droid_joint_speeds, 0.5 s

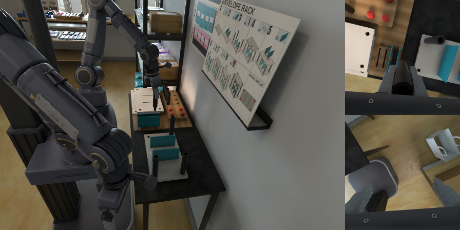R joints 16 -11 -30 121 -23 56 -17, 208 -451 241, 0 0 -100, -33 -95 0, 110. L joints -17 15 8 120 -35 51 55, 383 129 246, 17 3 -98, 16 -99 0, 24. Torso joints 517. Base. Camera 250 -751 772, 21 78 -59, 98 -19 9

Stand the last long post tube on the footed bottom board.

[0.00, 0.00, 0.00, 0.00, 0.00, 0.00, 0.00, 0.00, -0.31, 0.37, 0.13, 0.15, -0.28, -0.25, 0.55, 1.00, -0.001, 0.000, 0.000, 0.000]
